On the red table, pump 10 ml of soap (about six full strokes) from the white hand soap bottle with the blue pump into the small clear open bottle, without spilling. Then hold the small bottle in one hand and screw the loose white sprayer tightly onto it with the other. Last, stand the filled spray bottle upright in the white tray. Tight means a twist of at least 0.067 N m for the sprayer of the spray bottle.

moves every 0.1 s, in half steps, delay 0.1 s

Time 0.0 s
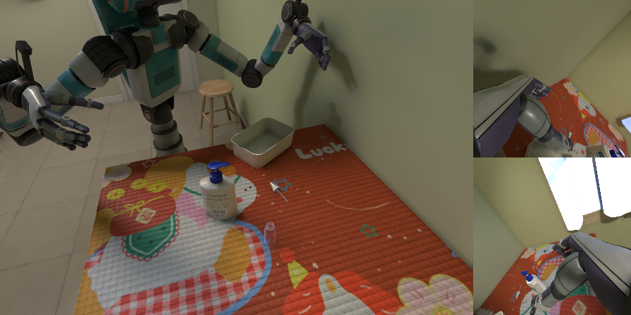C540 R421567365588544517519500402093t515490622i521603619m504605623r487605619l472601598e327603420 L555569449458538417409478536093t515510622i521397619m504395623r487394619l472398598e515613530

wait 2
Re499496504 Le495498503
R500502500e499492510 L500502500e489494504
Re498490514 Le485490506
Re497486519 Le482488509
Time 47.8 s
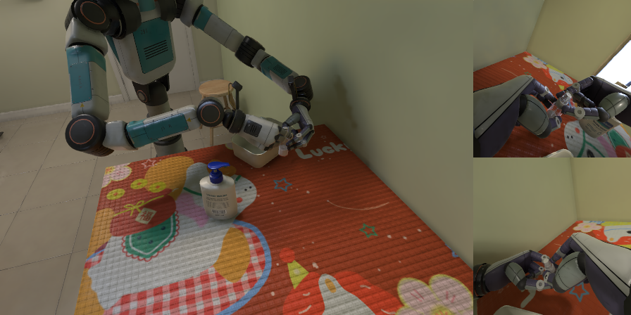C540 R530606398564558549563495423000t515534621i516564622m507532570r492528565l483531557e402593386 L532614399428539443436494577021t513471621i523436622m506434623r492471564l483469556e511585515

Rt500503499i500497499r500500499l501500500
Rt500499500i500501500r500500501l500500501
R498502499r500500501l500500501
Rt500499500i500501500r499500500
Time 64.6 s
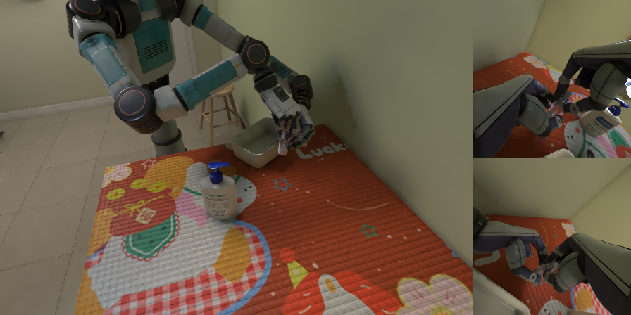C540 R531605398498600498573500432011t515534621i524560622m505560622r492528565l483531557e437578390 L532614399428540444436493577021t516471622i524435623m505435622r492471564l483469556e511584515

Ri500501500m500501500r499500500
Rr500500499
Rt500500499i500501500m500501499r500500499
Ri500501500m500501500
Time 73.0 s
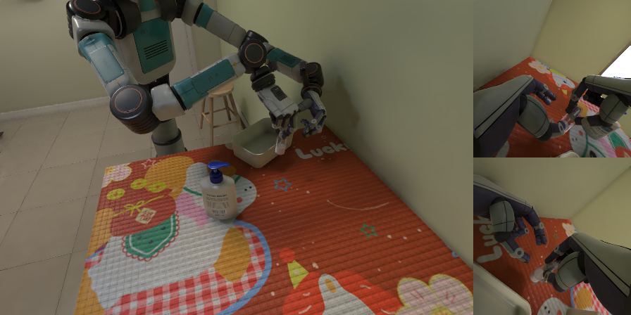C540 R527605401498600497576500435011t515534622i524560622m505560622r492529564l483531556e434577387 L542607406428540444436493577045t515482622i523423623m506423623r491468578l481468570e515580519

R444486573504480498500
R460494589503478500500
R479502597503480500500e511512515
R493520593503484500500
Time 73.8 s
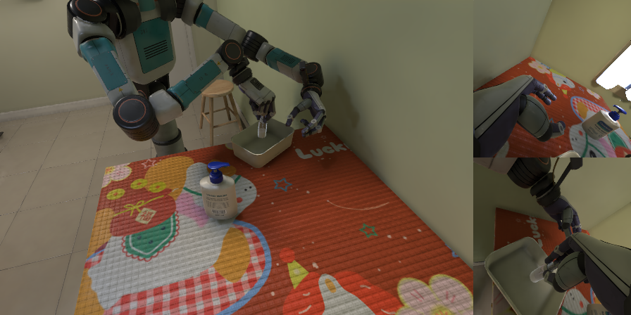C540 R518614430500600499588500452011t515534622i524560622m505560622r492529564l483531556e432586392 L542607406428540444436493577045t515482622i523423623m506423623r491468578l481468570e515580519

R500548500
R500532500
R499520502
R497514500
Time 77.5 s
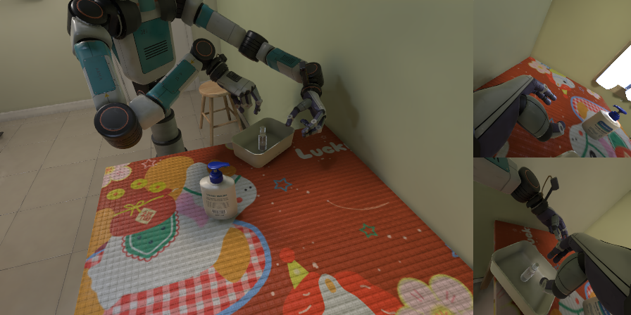C540 R507604432521598496586480453040t515520622i524575623m506575623r492531578l482532570e422587387 L542607406428540444436493577045t515482622i523423623m506423623r491468578l481468570e515581519

hold
hold
hold
hold
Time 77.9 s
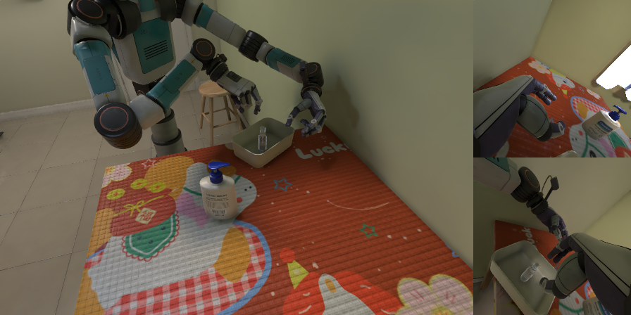C540 R507604432520598496586480453040t515520622i524575623m506575623r492531578l482532570e422587387 L542607406428540444436494577045t515482622i523423623m506423623r491468578l481468570e515581519

hold
hold
hold
hold
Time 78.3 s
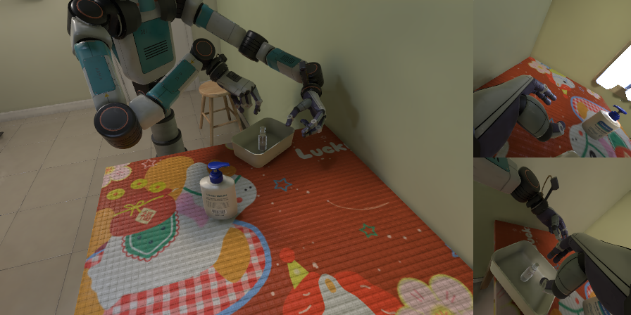C540 R507604432520598496586480453040t515520622i524575623m506575623r492531578l482532570e422587387 L542607406428540444436494577045t515482622i523423623m506423623r491468578l481468570e515581519

done
